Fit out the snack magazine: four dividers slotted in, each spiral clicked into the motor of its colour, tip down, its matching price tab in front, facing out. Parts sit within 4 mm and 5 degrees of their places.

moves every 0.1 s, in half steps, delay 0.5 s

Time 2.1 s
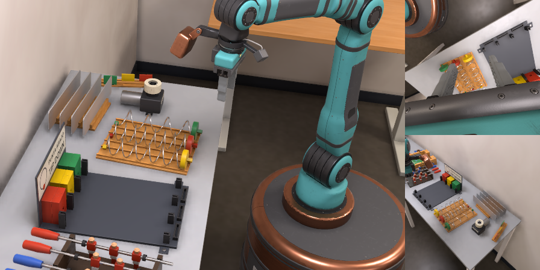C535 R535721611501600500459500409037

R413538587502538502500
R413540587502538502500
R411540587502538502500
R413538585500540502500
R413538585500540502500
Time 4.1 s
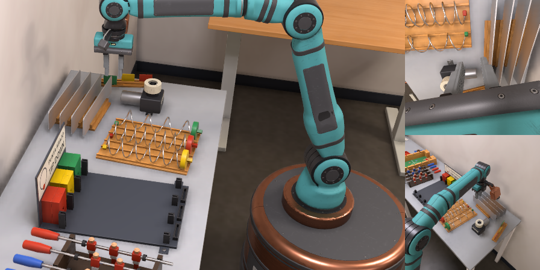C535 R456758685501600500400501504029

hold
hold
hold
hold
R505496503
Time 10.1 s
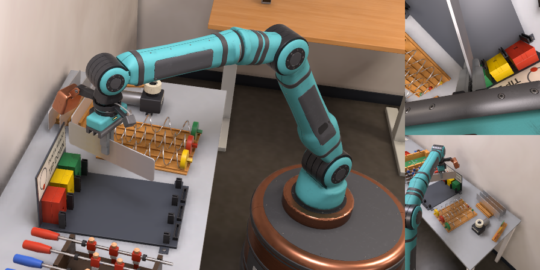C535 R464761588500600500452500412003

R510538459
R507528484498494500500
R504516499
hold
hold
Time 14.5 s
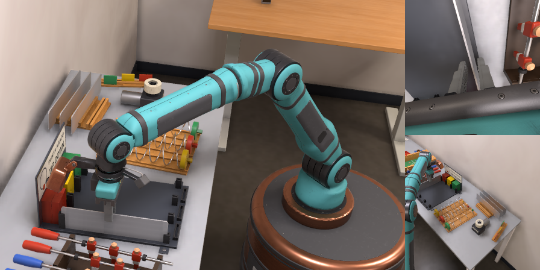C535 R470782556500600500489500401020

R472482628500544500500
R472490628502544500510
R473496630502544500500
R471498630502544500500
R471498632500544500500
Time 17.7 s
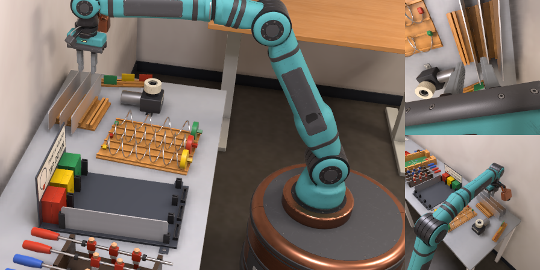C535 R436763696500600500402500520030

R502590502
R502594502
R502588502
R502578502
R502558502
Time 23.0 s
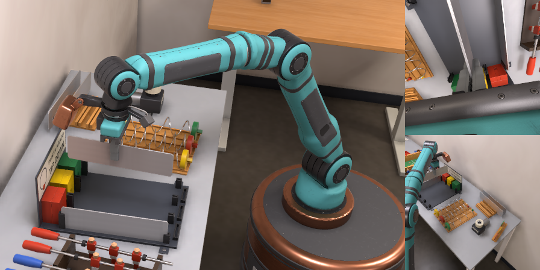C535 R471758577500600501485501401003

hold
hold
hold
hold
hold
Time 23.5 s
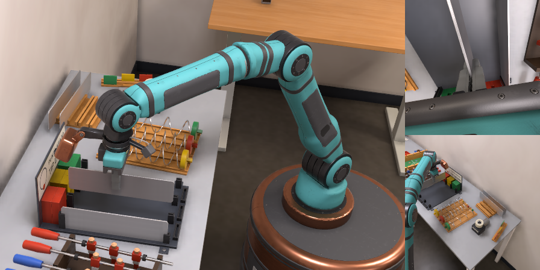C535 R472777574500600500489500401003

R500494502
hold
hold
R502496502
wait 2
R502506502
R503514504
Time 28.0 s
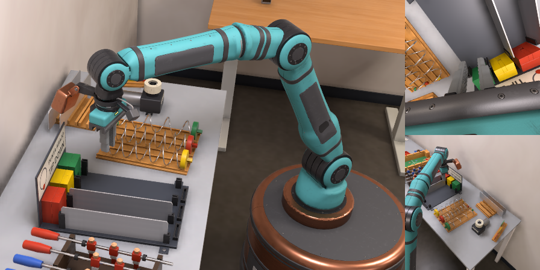C535 R463762600500600499456499410020

R462500616500544500500
R460498616502544500500
R460498616502544500500
R460498616502542500500
R462500616502542500500
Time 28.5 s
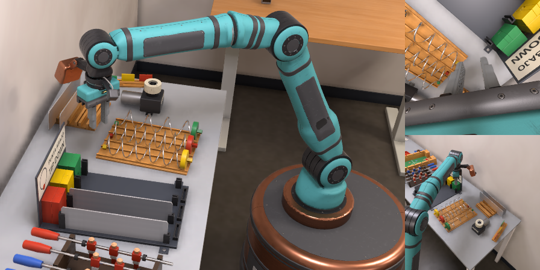C535 R453762626500600499428499430030

R462498616500544502500
R461496614500544502500
R461496614500544502500
R460498616502544500500
R460500616502544500500
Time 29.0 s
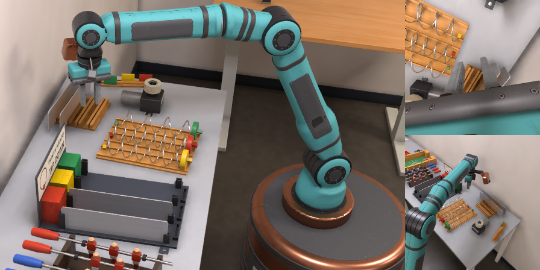C535 R443762654501600499408500462030

R461500612502542500500
R467498598500538500500
R474496585500532500500
R481498561500522500500
R490498541500514500500
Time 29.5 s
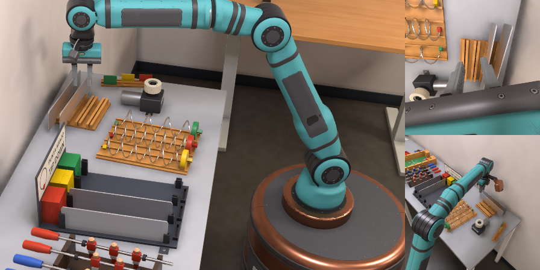C535 R435762677500600499400500493030

R496496521
hold
hold
hold
hold
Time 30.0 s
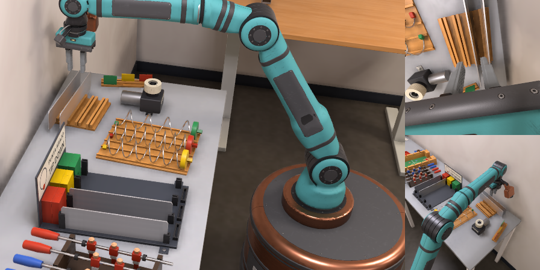C535 R428763696500600499402500518030

hold
R502498500
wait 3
R504508501500502502493
R504524501
R504550501
R502572502500500500500
R502590502
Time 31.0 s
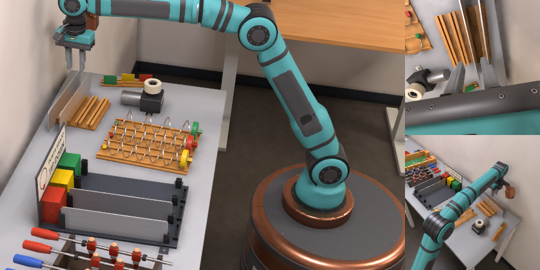C535 R427763698500600499402500520030

R502594502
R502588500
R502578500
R502558502
R502538502
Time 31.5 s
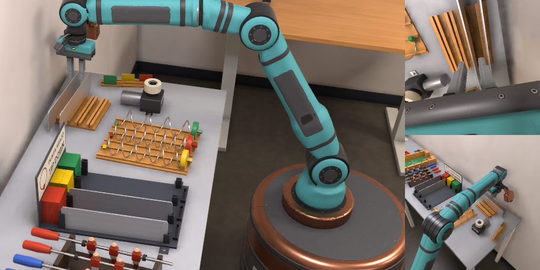C535 R427773698500600500402500520023

R502518502
hold
hold
R502496502500500500477
hold
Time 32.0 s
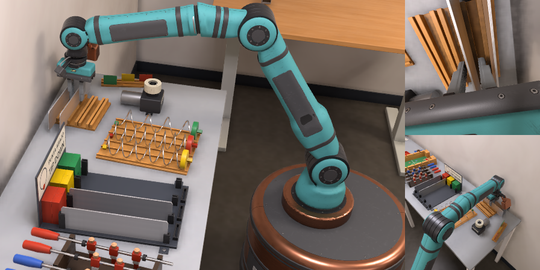C535 R427792698500600500402500520023

hold
hold
hold
hold
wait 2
R502484500
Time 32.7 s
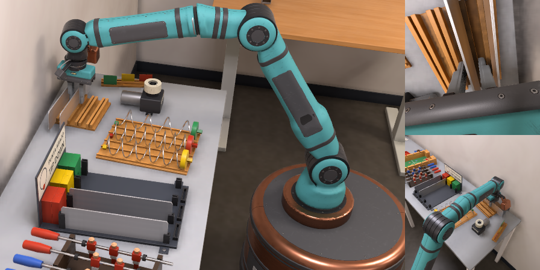C535 R427793698500600500402500520002

R502466500
R502434502
R502404502
R504380499500498500500
R506368491500496500500
R517374470500486500500
R528386446500476500500
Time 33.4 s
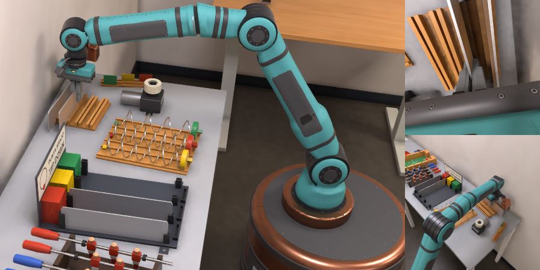C535 R427790698500600500402500520003

R539414421500464500500
R545438407500458500500
R546464401498454500500
R548480401498454500500
R548488401498454500500
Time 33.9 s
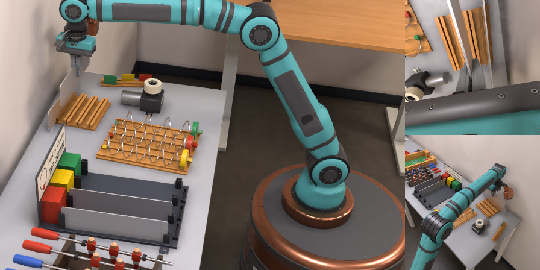C535 R428765695500600500401500515003

R549492398498454500500
R549492398500454500500
R549492398500454500500
R547492399500454500500
R547492399498454500500
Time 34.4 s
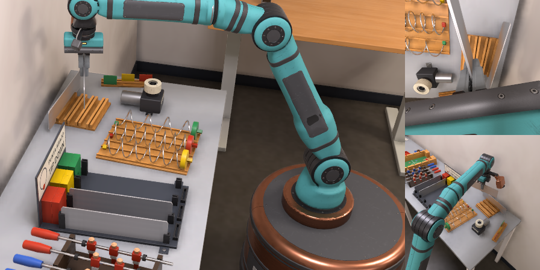C535 R438754674500600500402500482003

R550492400498454500500
R550492400498454500500
R547492399498454500500
R547492399500456498500
R547492399500456498500
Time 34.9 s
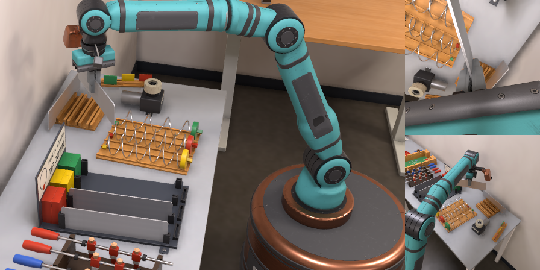C535 R448753650500600501415500448003

R549492398498454500500
R549494398498454500500
R550500400498454500500
R547512399500454500500
R546530401498456500500
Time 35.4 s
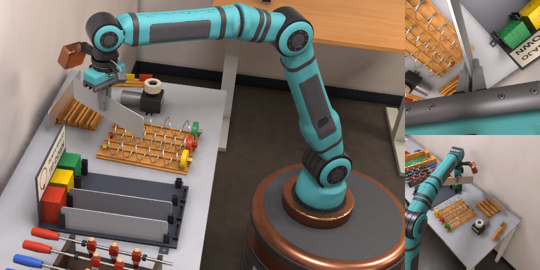C535 R459752627500600500439500421003

R542558414498462500500
R534584434498470498500
R523596461500480498500
R511590482
R505566495
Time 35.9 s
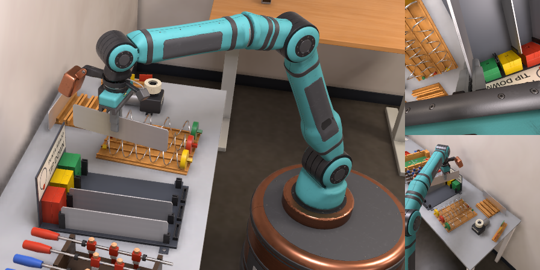C535 R469754604500600500471500404003

R504542501
R502520502
hold
hold
hold
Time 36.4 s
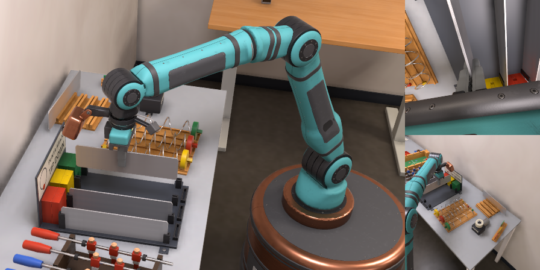C535 R474773593501600500489500401003

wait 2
R502504502
R502514502
R502522502
R502524502
R502524502
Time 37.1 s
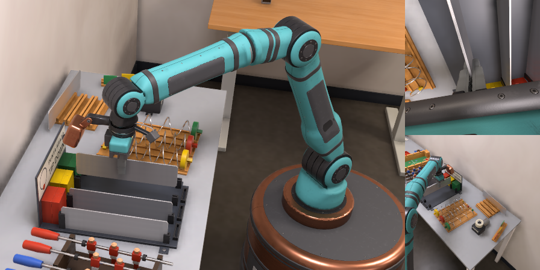C535 R474777593501600500489500401003

R502524502
R502524502
R502526502
R502530502
R502532502
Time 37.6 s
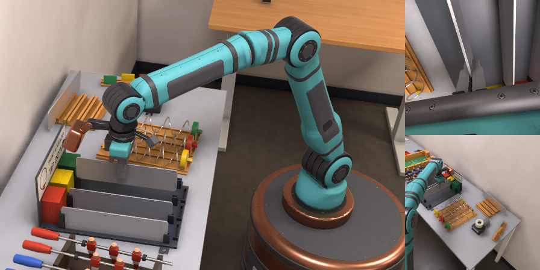C535 R474783593501600500489500401003

R502530502
R502524502
R502514502
hold
hold
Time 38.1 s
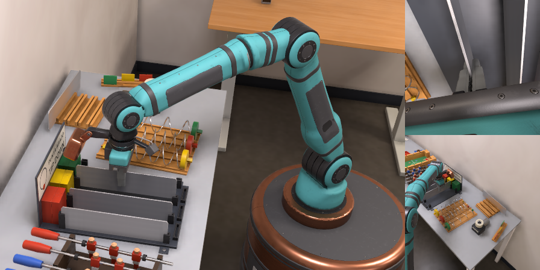C535 R474790593501600500489500401003

R502500500500500500517
hold
hold
hold
hold
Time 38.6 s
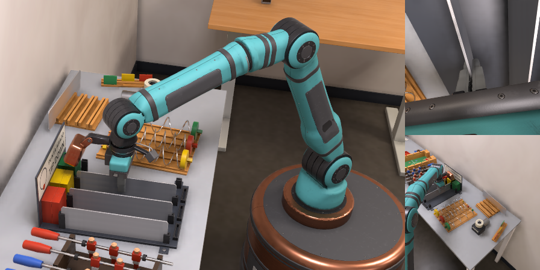C535 R474793593500600500489500401003

R502496502
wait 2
R502484502
R502468502
R502438502
R502414502
R498392511500504500500
R492382522498508500500
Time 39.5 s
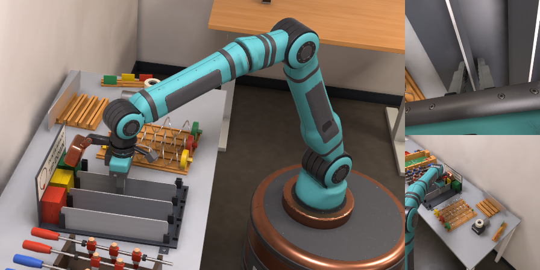C535 R474794593501600500489500401020

R479392547498520500500
R467410570498530500500
R458440588500540500500
R454462595500542500500
R454482599500544500500
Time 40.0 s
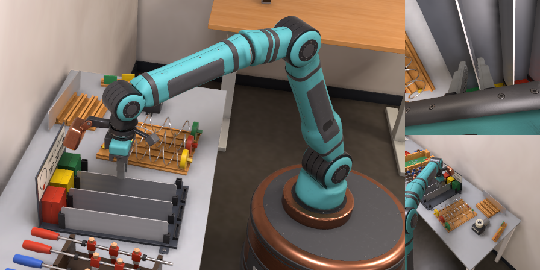C535 R473775594501600500487500401020

R452490599500544502510
R452496599500544502500
R452498599500544502500
R452500599498544502500
R452498599498544502500
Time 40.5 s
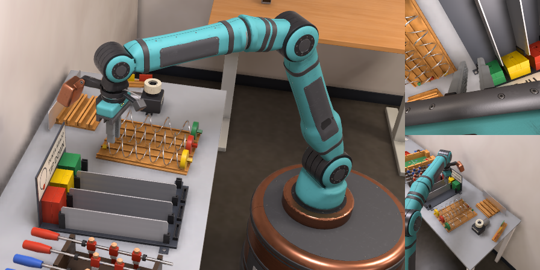C535 R464762612500600498459499409020

R452498599500544502500
R452498599500544502500
R453498601500544502500
R453498601500542502500
R453498601500542502500
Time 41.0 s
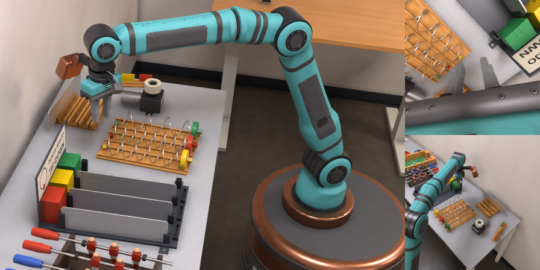C535 R454762632499600498433497426030

R452500599500544502500
R452500599500544502500
R452500599500544502500
R452498599500544502500
R453498601500544502500
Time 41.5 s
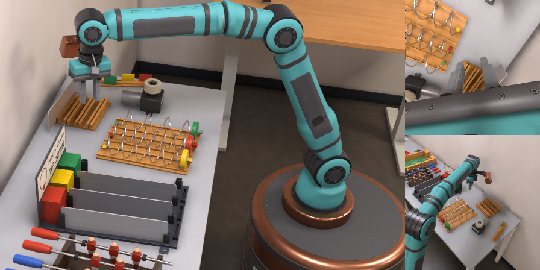C535 R441762657497600498410496456030

R455498601500544502500
R456498596500542502500
R460498585500538502500
R465500572500532500500
R476498552500522500500
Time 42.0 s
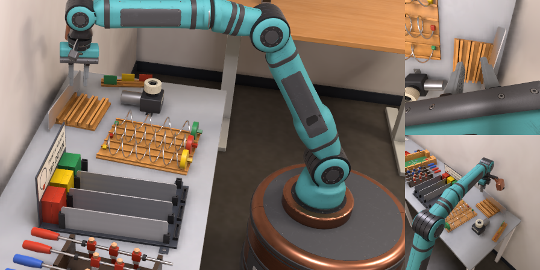C535 R430763679495600499401495489030

R485498536500514500500
R496496519
R500496508502504502500
hold
hold
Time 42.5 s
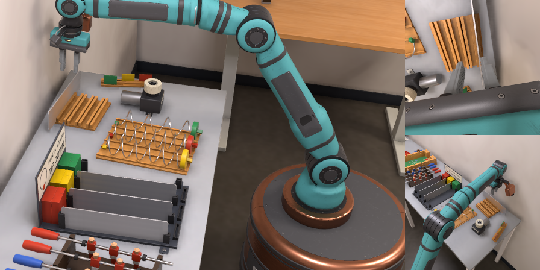C535 R422763696495600500401495516030

hold
R502508502500500500493
R502524502
R500550502
R498574502
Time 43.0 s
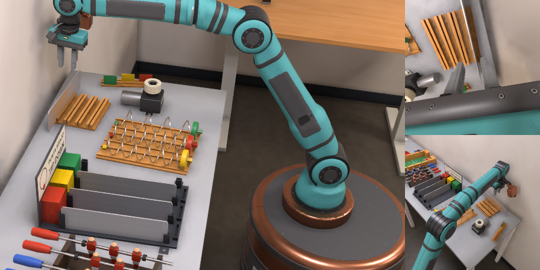C535 R420763699494600502402494520030

R498588502
R496594503
R498588502
R498580502
R498558502
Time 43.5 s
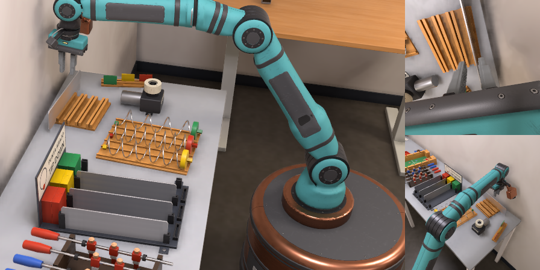C535 R420769699494600502402494520023

R500538502
R500518502
hold
hold
R502496502498498500477
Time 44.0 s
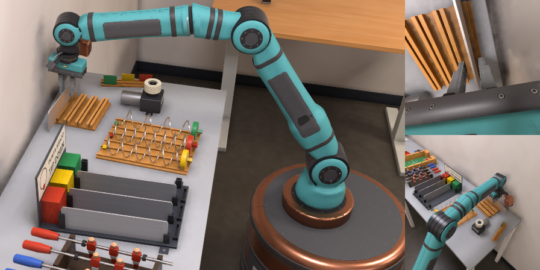C535 R419791700495600502402494520023

hold
hold
R502496500500500500500
hold
hold
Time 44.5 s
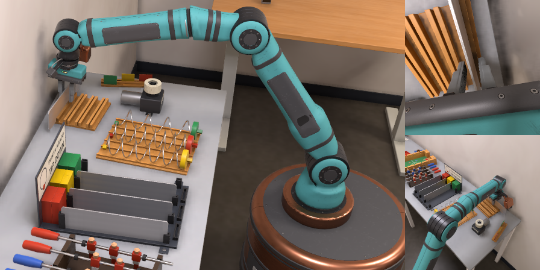C535 R418793700494600502402494520019

hold
R502484502
R502468502
R502436502
R504410499
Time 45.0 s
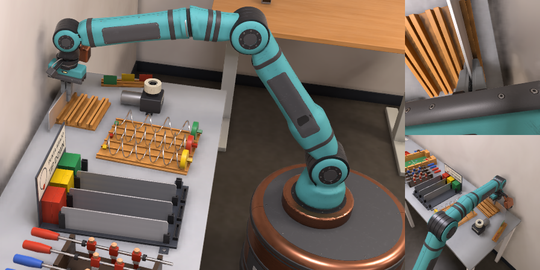C535 R418793700495600501402494520003

R509388492500496500500
R516380480500488500500
R531390459500478500500
R543408438500468500500
R552434422500460498500
R555454420500456498500
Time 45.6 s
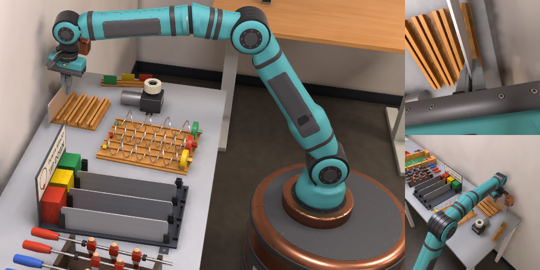C535 R418785700495600501402494520003

R555472418498456498500
R555480420498456498500
R557486417500456498500
R557488419500456498500
R557488417500456498500
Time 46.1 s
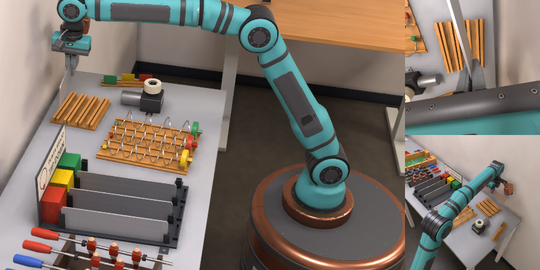C535 R426762688495600501400495498003

R557488419500456498500
R555488420500456500500
R555488418500456500500
R555486420500456500500
R557486419500456498500
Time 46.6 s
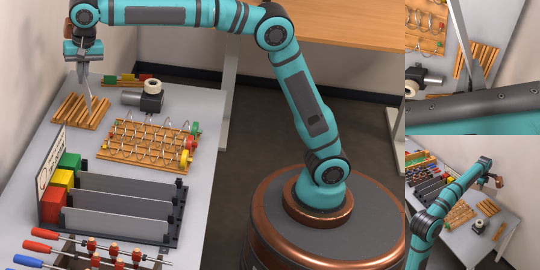C535 R437759671497600499406496467003

R557488419500456498500
R557486419500456498500
R557488419500456500500
R555488418500456500500
R555490420500456498500
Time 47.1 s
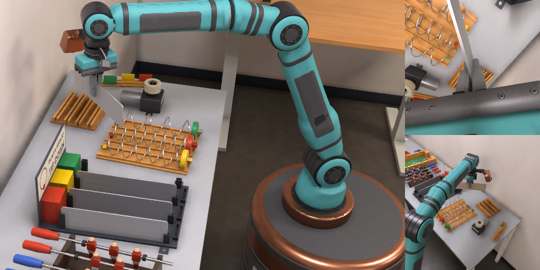C535 R450757650498600499425498434003

R555494420500458498500
R557508419500458498500
R556524422500458500500
R550552431500462500500
R540574443500468500500
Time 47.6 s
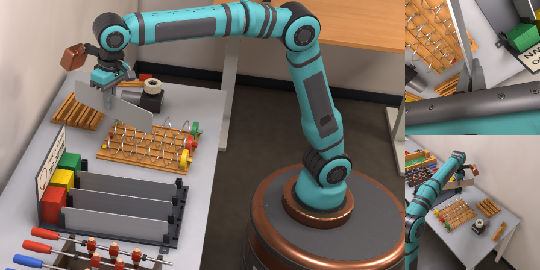C535 R461755634499600499449499414003

R526586464500480500500
R513582483
R505562497
R504540501
R502518502
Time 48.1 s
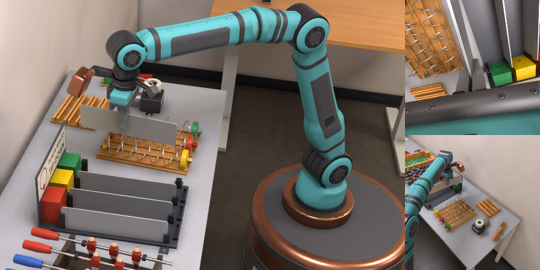C535 R473760616500600500481500402003

hold
hold
hold
R502504502
R502514502
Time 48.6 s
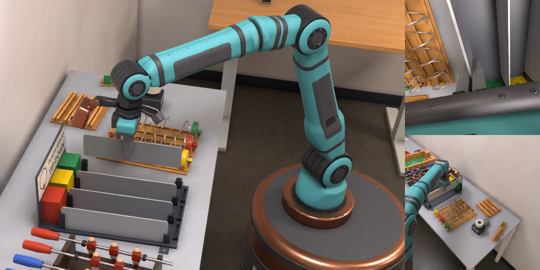C535 R476776611500600500489500401003

R502522502
R502524502
R502524502
R504524501
R502524500
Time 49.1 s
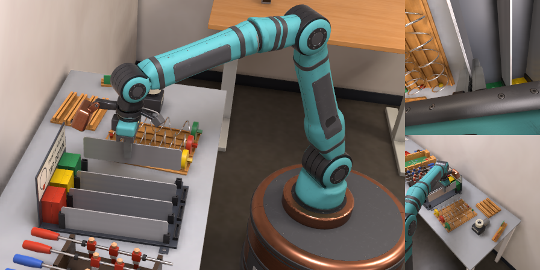C535 R476778611500600500489500401003

R502526500
R502530502
R502530502
R502528502
R502522502
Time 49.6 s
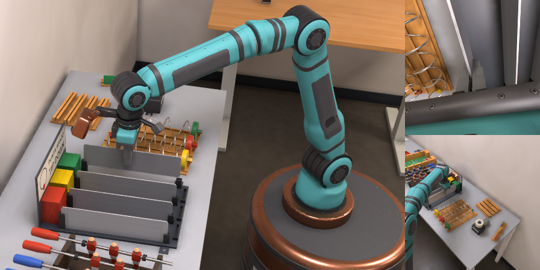C535 R476785611500600500489500401003

R504514501
hold
hold
hold
R500500500500500500517
